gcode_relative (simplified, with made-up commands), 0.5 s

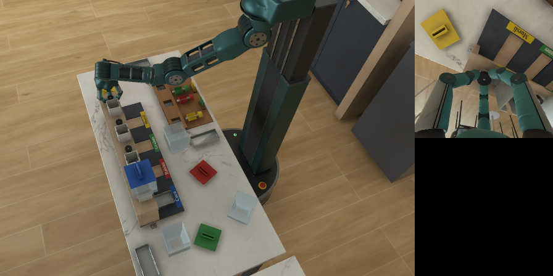R 616 -196 154, 0 0 -100, 3 100 0, 20, tips 0 -17 151, 16 9 152, -17 10 152. Base. Camera 667 850 1347, -26 -49 -83, -92 38 6

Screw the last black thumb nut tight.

G91 G1 X-0.2 Y-0.9 Z-0.1 A0.1 B0.0 C-10.0 S4.9
